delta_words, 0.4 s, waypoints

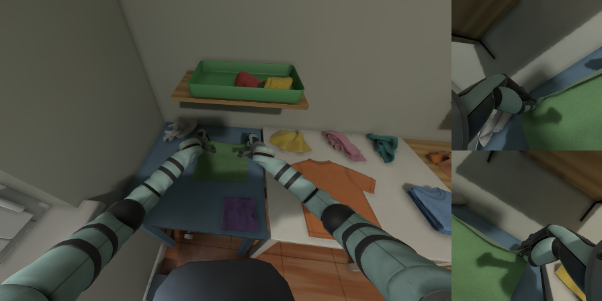R 106 545 517, -24 86 45, 16 -43 89, 0, tips 14 40 101, 20 45 105, 4 45 104. L -91 543 541, 18 88 43, 7 43 -90, 0, tips 12 -35 105, 19 -40 105, 3 -39 105. Base. Head -3 41. Camera 1353, 1 76 65, 100 -1 0

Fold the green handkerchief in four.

R left 2 down 2 near 17 tipaway 1 tipright 1t502511494i497489494m500495498 L left 3 down 2 near 20 tipaway 1t503480491i497513494m501506497 B500500500
